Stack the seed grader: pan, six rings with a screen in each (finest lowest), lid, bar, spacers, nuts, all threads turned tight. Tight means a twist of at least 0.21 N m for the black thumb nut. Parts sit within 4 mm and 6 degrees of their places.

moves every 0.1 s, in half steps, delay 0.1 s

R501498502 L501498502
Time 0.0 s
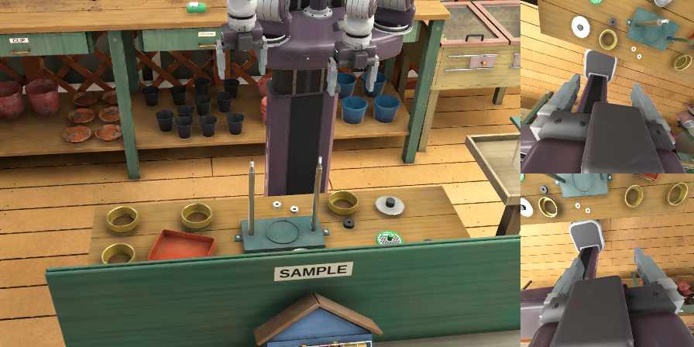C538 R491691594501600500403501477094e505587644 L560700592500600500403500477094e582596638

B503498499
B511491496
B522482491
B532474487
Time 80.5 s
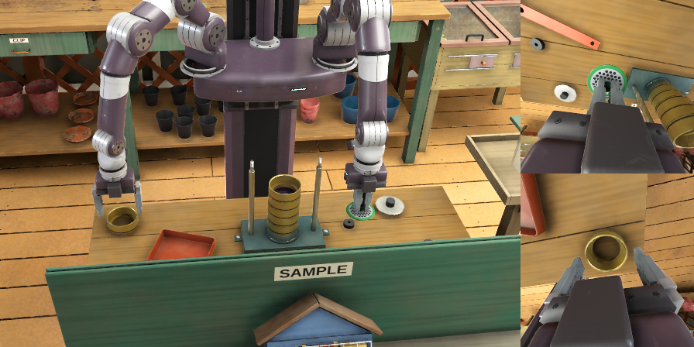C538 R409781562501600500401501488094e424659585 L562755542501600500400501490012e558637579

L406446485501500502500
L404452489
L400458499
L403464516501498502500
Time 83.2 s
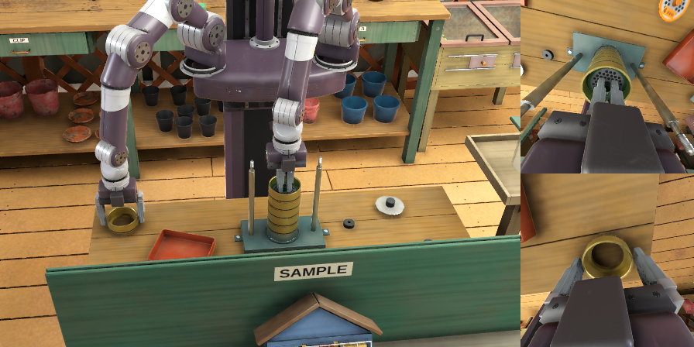C538 R409789562501600500401501488094e424666583 L518751554500600500401500488012e532634587

hold
hold
hold
R501488502 L501486502
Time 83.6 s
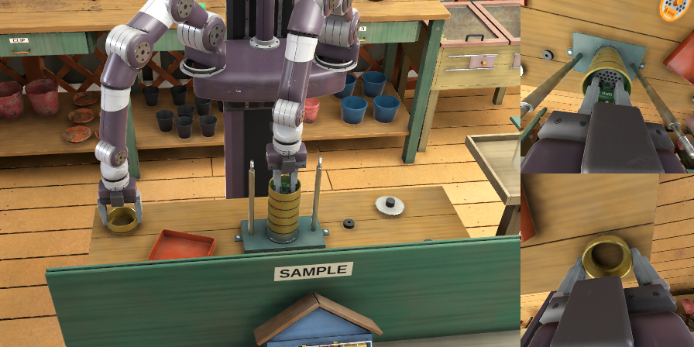C538 R409789562501600500401501488082e424666583 L518752554500600500401500488030e532634587

R501472502 L502470504
R508450503 L505456511
R520432506 L512448525500498500500
R544426508 L526454545500498500521
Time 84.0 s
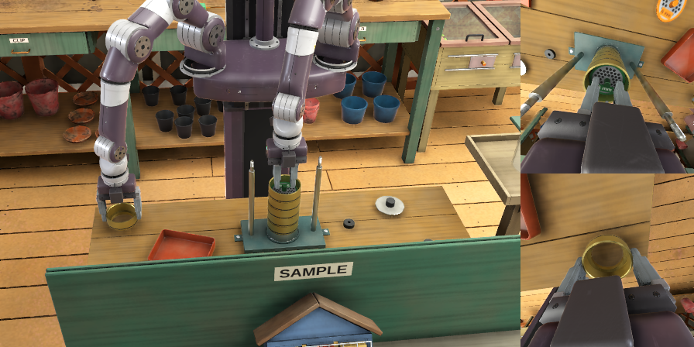C538 R410782562500600500401500488082e426657585 L519745555500600500401500488030e534628591

R571432510 L546472567500498500500
R589442510502502499500 L563490576
R599450512 L578506574
R604454512 L588520562
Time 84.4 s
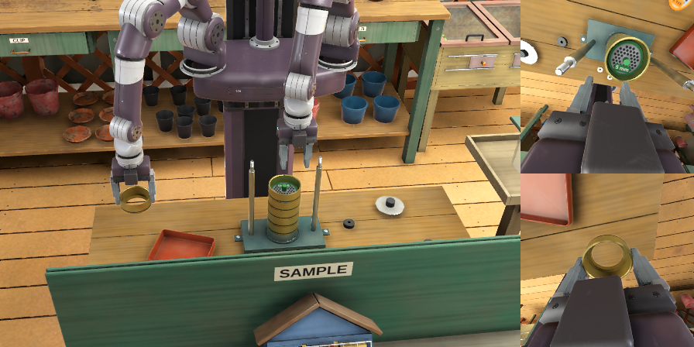C538 R425769564500600500401500489082e438644586 L529740568500600499401500487051e541620598

R606458513 L593534551
R605458511499502498500 L596544538
R605458511 L595550527500502500500
R604460514 L596554520
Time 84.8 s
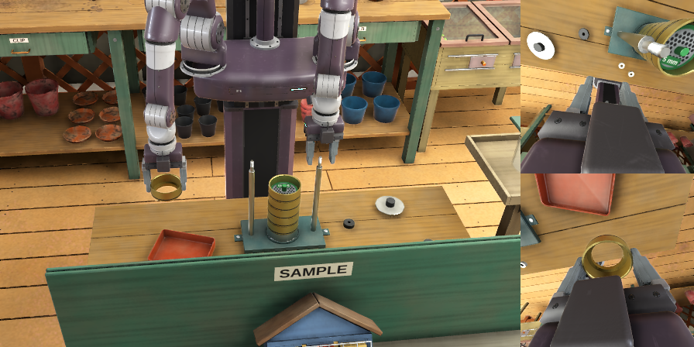C538 R446760566499600500401499490082e453635589 L548748578500600500401500487051e552624594

R604460514 L597558517
R606460513 L596560516499500498500
R606460513501502497500 L596560516
R605460511 L596558514
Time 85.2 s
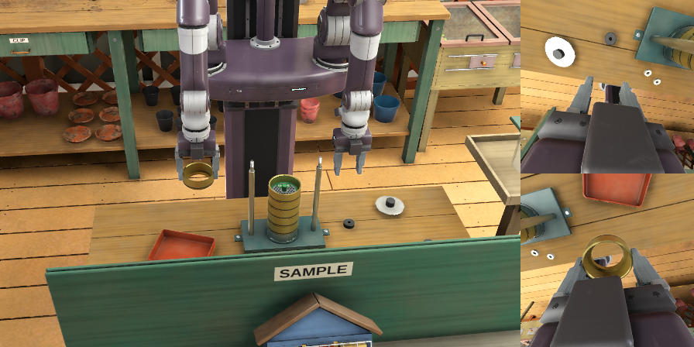C538 R467752569499600500400499490082e467628595 L568760581500600500401500488051e569635588

R605460511 L595558512
R605460510 L594558510
R605460505 L592558511
R607464495501502497500 L579548508
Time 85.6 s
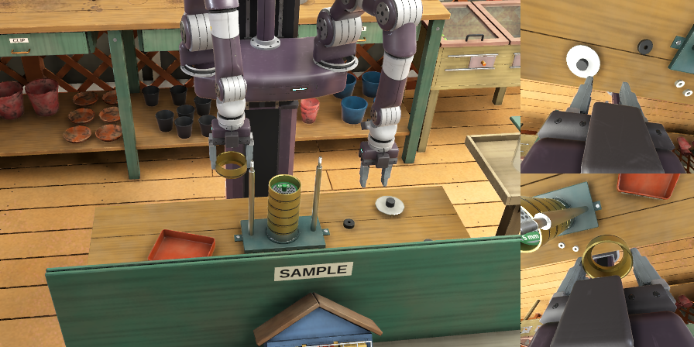C538 R489743571499600500400499491082e478623601 L587773584499600500401499488051e588647588

R606470484 L559536507
R598478468501500497500 L534520501
R590486452 L515506499
R570494442499496498500 Le514500478
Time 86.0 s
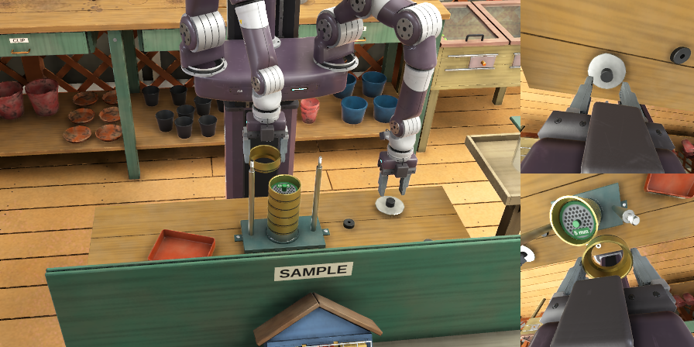C538 R511738566499600501400499491082e488625599 L598780585499600500401499488051e595653590

R541500438
R520502450499496498500 Le512498474
R507500472 Le514498473
R500498491 Le514498473
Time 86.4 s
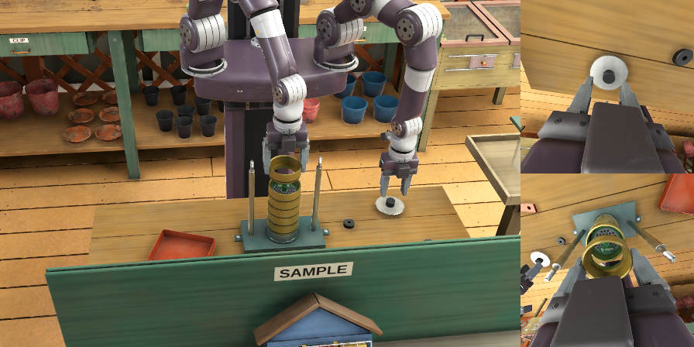C538 R519739555500600501401500489082e491629593 L598780585500600500401500488051e595652590

Le514498473
Le514498473
Le514498473
Le514500473
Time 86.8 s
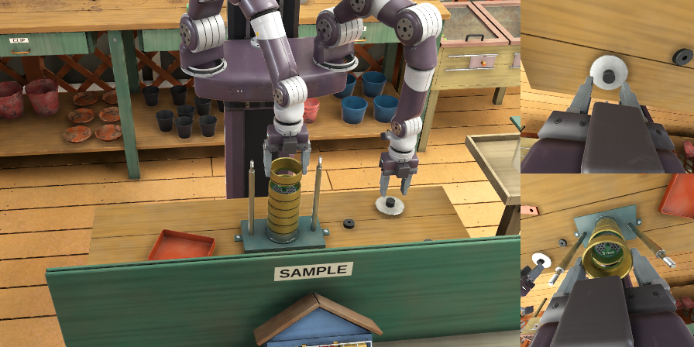C538 R519738554500600500401500489082e491629593 L598780585500600500401500488051e595652590

Le514498473
Le514498473
R495500504 L496498500
hold
R495498503 Le513498472
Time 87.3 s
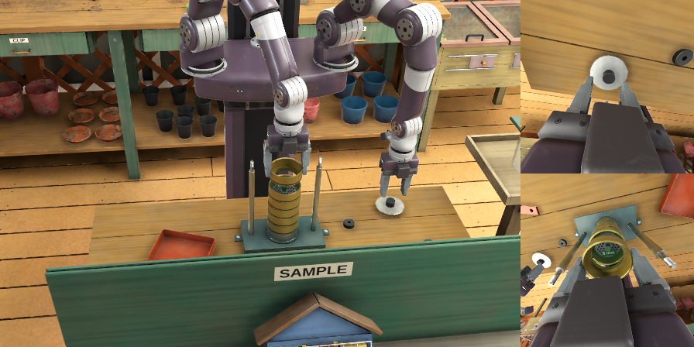C538 R519739555500600500401500489082e491629593 L598780585500600500401500488051e594652590

Le514498473
Le514498473
hold
hold
R500508500
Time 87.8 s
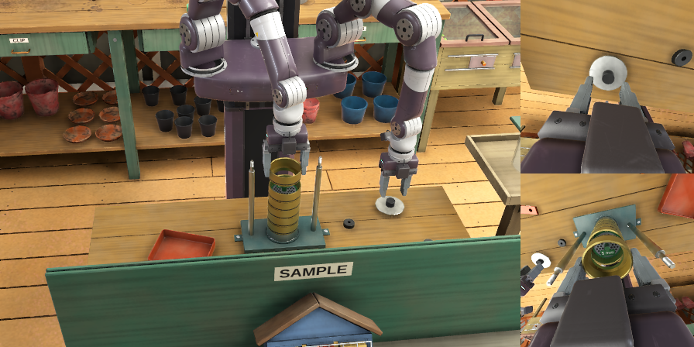C538 R519739555500600500401500489082e491629593 L598780585500600500401500488051e594652590

R502518499
R500524500
R499524503
R499520503
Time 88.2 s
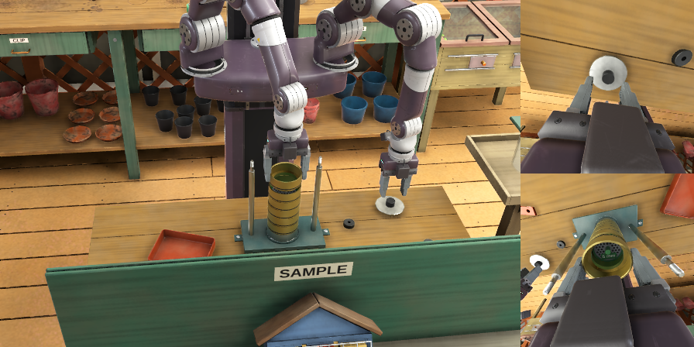C538 R519744554500600501401500489082e493632591 L598780585500600500401500488051e594652590

R498512501
R496506502
hold
hold
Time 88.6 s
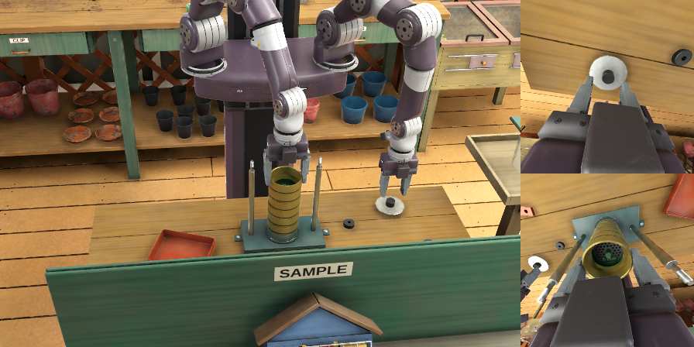C538 R519745554500600500401500489082e493633590 L598780585500600500401500488051e595652590

R497502504500500500512
hold
hold
R498498501
R498496501
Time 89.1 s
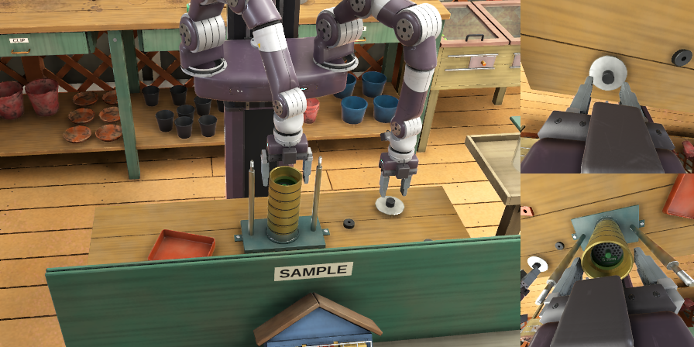C538 R519746554500600500401500489094e493634590 L598780585500600500401500488051e594652590

R496482502
R498466501
R498454492500502500500
R498454481500504500460
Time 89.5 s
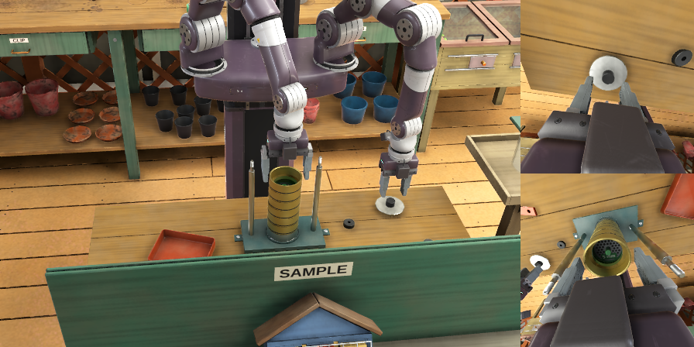C538 R519740553500600500401500489094e492630592 L598780585500600500401500488051e595652590

R497472457500508500460
R496498436500512500460
R485528423500512500481
R472548418500510500500
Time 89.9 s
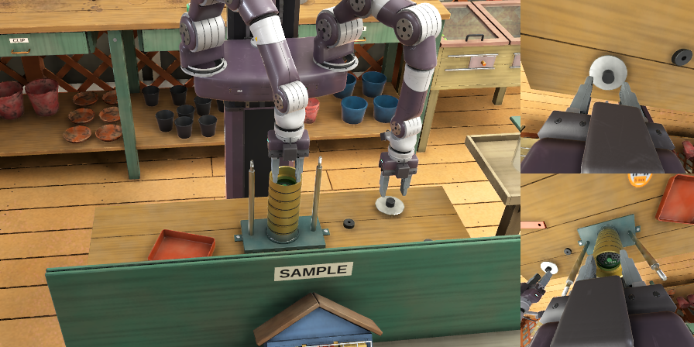C538 R518739541500600501400500496036e491634585 L598780585500600500401500488051e594652590

R461562423
R456566432497504499500
R452570437
R449570440
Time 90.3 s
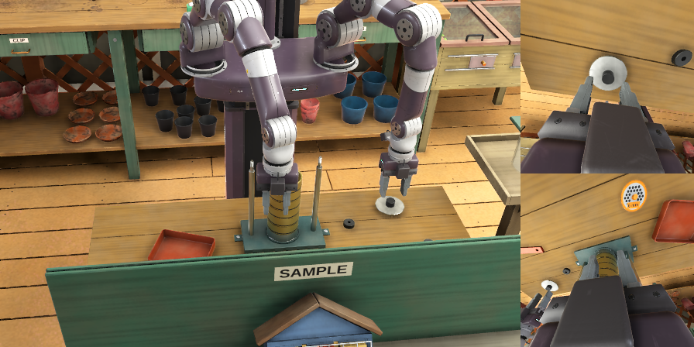C538 R510753526501600501400501500036e488648573 L598780585500600500401500488051e595652590

R446574444498496501500
R442574448498492501500
R437576453497490499500
R436576460497488499500
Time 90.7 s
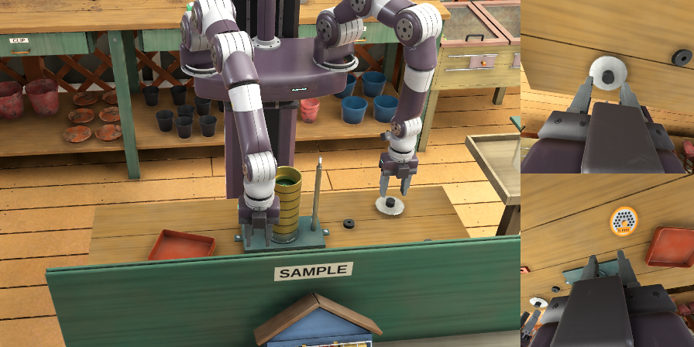C538 R499768514501600501400501495036e483664564 L598780585500600500401500488051e595652590

R442570468498488501500
R455558475498490501500
R471536485
R486516494
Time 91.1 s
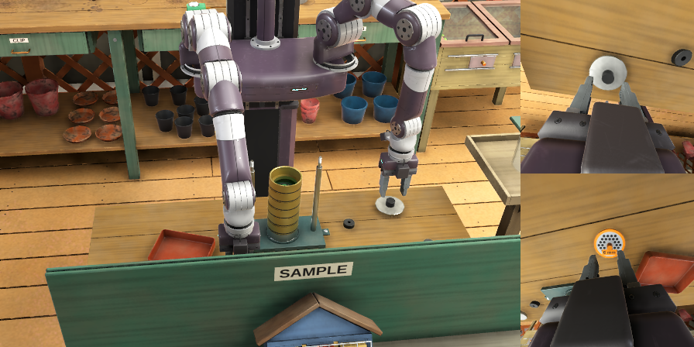C538 R490780509501600501401501489036e478677560 L598780585500600500401500488051e595652590

R496504500
R499500503498498501500
hold
hold
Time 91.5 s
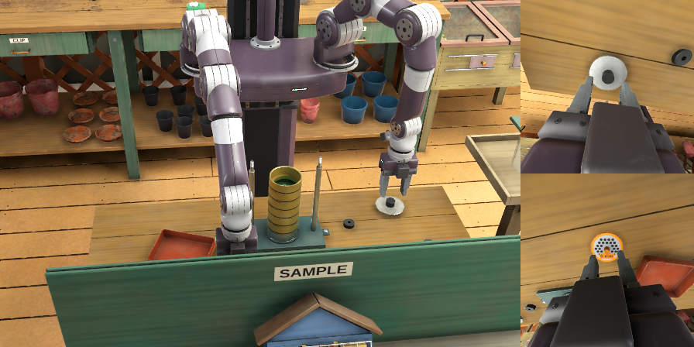C538 R489781509500600501401500488036e478678560 L598780585500600500401500488051e595652590

R499512503
R500524504
R500536504
R499538503
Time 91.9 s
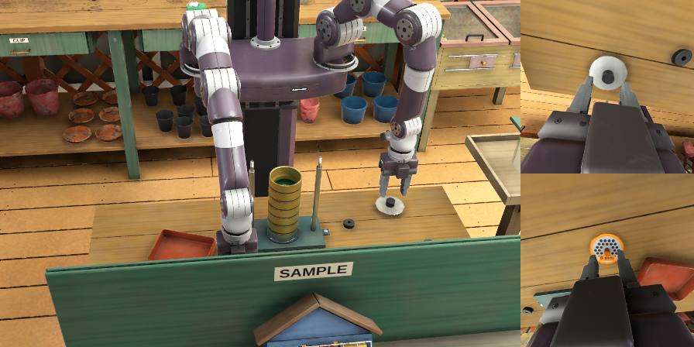C538 R490786509500600501401500488036e478682560 L598780585500600500401500488051e595652590

R499534503
R499524503
hold
R499502503
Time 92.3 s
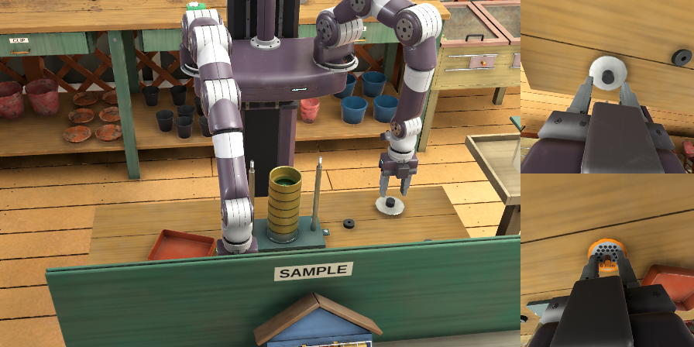C538 R490791509500600501401500488036e478688560 L598780585500600500401500488051e595652590

R498498501
hold
R498498501500500500470
hold
hold
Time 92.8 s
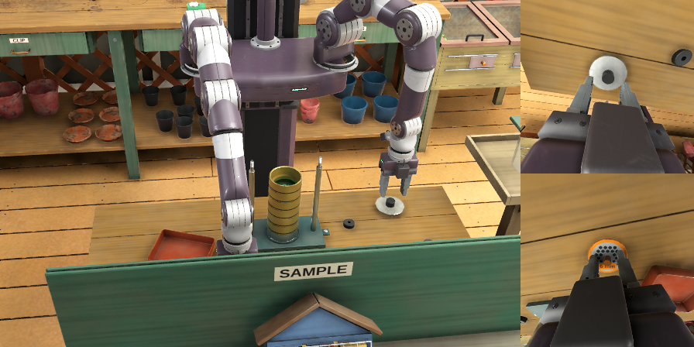C538 R490791509500600501401500488022e478688560 L598780585500600500401500488051e595652590

hold
R499496503
R499482503
R499462503
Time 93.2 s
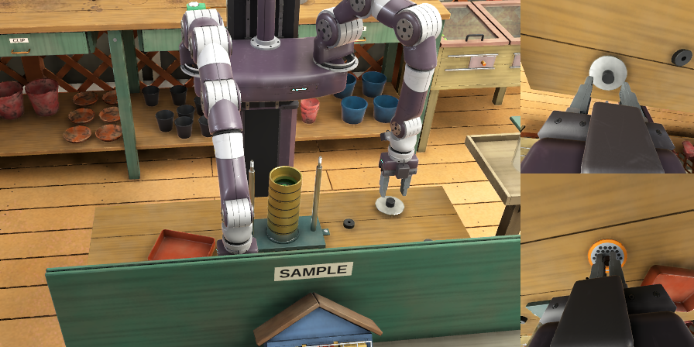C538 R490790509500600501401500488012e478687560 L598780585500600500401500488051e595652590

R503432505
R508410512500502500500
R517398516
R527398523
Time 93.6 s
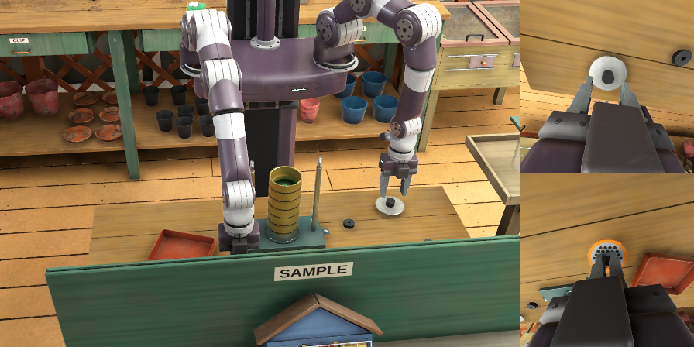C538 R492774510500600499401500489012e479669562 L598780585500600500401500488051e595652590

R533402531
R535404536502502499500
R535408545
R536412551
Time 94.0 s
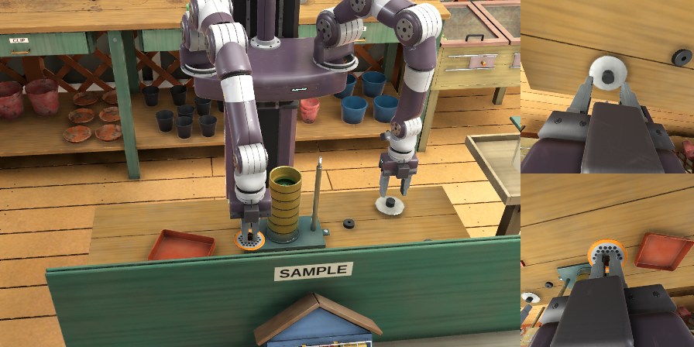C538 R499754517500600499401500490012e482651569 L598780585500600500401500488051e595652590

R536418560
R537424567
R539434577
R543444584502498499500
